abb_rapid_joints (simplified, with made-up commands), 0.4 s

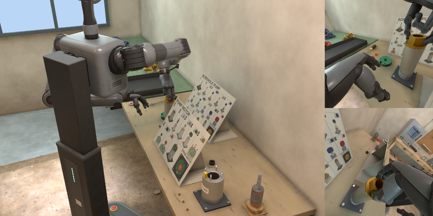R joints 84 27 -104 63 -77 98 -1, 495 -93 1007, 0 0 -100, -65 -76 0, 39, tips 17 20 123, 26 75 124, 6 76 124, -13 41 58. L joints -25 16 -44 114 -31 -44 84, 397 36 923, 19 -49 -85, -93 -36 0, 79, tips 17 1 123, 28 -94 125, 6 -94 125, -13 -40 67. Torso joints 833. Base. Camera -847 -1141 1857, 68 56 -48, 63 -78 -2
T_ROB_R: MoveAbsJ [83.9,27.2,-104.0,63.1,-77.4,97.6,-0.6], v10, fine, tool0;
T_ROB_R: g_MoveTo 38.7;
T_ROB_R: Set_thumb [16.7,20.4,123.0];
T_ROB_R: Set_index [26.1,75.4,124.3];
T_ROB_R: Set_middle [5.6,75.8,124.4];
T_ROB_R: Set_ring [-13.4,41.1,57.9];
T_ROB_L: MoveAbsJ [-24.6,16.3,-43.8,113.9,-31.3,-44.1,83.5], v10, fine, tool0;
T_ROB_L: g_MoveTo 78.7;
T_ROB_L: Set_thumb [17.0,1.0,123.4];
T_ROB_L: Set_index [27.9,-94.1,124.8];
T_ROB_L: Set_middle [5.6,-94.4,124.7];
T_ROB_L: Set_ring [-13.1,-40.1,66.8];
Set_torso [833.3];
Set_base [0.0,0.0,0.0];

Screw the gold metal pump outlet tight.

T_ROB_R: MoveAbsJ [75.9,33.2,-97.7,57.5,-59.6,92.6,32.7], v80, fine, tool0;
T_ROB_R: g_MoveTo 24.0;
T_ROB_R: Set_thumb [18.3,38.6,119.0];
T_ROB_R: Set_index [25.3,65.6,122.5];
T_ROB_R: Set_middle [5.6,65.0,121.4];
T_ROB_R: Set_ring [-13.3,41.3,57.6];
T_ROB_L: MoveAbsJ [-24.7,16.3,-43.8,113.9,-31.4,-43.9,83.6], v10, fine, tool0;
T_ROB_L: g_MoveTo 78.5;
T_ROB_L: Set_thumb [17.5,1.7,122.9];
T_ROB_L: Set_index [28.0,-94.5,124.7];
T_ROB_L: Set_middle [5.6,-94.7,124.9];
T_ROB_L: Set_ring [-13.2,-40.1,67.0];
